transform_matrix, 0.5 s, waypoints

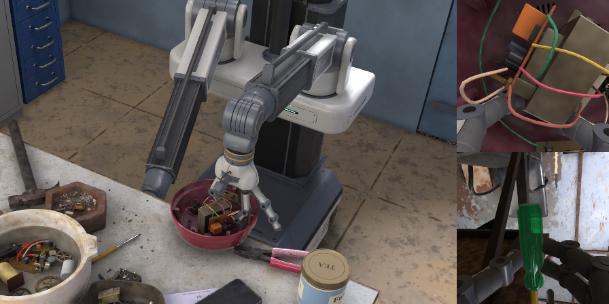R 724 242 664, 21 98 2, -98 21 0, 14, tips 0 -16 145, 12 15 146, -12 14 146. L 724 251 803, 3 -2 -100, -7 -100 1, 46, tips 0 10 139, 12 -5 144, -12 -102 129. Camera 1684 701 1753, -72 -35 -60, -48 88 6
right matrix: 0.003 -0.977 0.215 0.724 0.020 0.215 0.976 0.242 -1.000 0.001 0.020 0.664; gripper: 0.014; thumb: 0.000 -0.016 0.145; index: 0.012 0.015 0.146; middle: -0.012 0.014 0.146
left matrix: 0.997 -0.066 0.027 0.724 -0.065 -0.998 -0.015 0.251 0.028 0.013 -1.000 0.803; gripper: 0.046; thumb: 0.000 0.010 0.139; index: 0.012 -0.005 0.144; middle: -0.012 -0.102 0.129

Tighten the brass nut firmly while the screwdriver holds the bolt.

right matrix: 0.010 -0.977 0.214 0.724 0.023 0.214 0.977 0.242 -1.000 -0.004 0.025 0.666; gripper: 0.000; thumb: 0.000 0.004 0.136; index: 0.012 -0.002 0.138; middle: -0.012 -0.002 0.139
left matrix: 0.998 -0.062 0.018 0.724 -0.062 -0.998 -0.013 0.251 0.019 0.012 -1.000 0.800; gripper: 0.051; thumb: 0.000 0.008 0.143; index: 0.012 -0.021 0.148
